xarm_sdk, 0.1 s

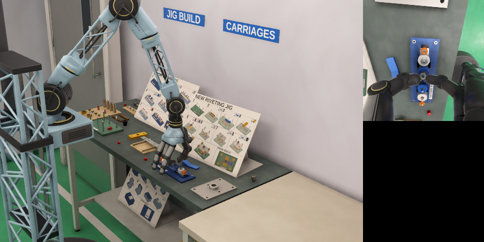R 457 -332 57, 0 0 -100, -100 3 0, 10, tips 0 -19 158, 30 99 175, 0 15 161, -30 96 176. Base. Camera -752 -1840 1011, 59 72 -36, 77 -64 0
arm.set_servo_cartesian([456.6, -332.2, 56.8, -179.8, -0.2, -91.8])
arm.set_gripper_position(56)
arm.move_thumb(0.0, -18.7, 157.9)
arm.move_index(30.3, 99.4, 174.9)
arm.move_middle(0.0, 14.6, 160.7)
arm.move_ring(-30.3, 95.6, 176.3)
base.move(0.0, 0.0, 0.0)

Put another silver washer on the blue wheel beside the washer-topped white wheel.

arm.set_servo_cartesian([455.3, -332.4, 54.6, -179.8, -0.2, -91.7])
arm.set_gripper_position(0)
arm.move_thumb(0.0, -14.7, 155.0)
arm.move_index(30.3, 99.2, 175.0)
arm.move_middle(0.0, 6.7, 156.8)
arm.move_ring(-30.3, 95.5, 176.3)
base.move(0.2, 0.0, 0.0)
